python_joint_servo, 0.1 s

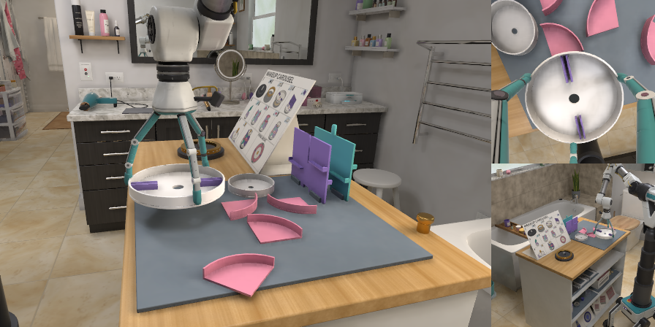R joints 26 114 -74 136 -110 44 57, 147 -409 951, 0 0 -100, -93 37 0, 175, tips 0 -98 197, 87 51 196, -85 50 197. Torso joints 498. Base. Camera -497 -625 1219, 94 11 -32, 13 -99 3
arm.servo_j([0.462, 1.990, -1.286, 2.380, -1.912, 0.775, 0.987])
arm.gripper.move(0.175)
arm.move_thumb(0.000, -0.098, 0.197)
arm.move_index(0.087, 0.051, 0.196)
arm.move_middle(-0.085, 0.050, 0.197)
torso.move(0.498)
base.move(0.000, 0.000, 0.000)

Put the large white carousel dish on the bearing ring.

arm.servo_j([0.500, 1.840, -1.109, 2.296, -1.806, 0.980, 1.022])
arm.gripper.move(0.171)
arm.move_thumb(0.000, -0.064, 0.204)
arm.move_index(0.042, 0.022, 0.205)
arm.move_middle(-0.039, 0.023, 0.206)
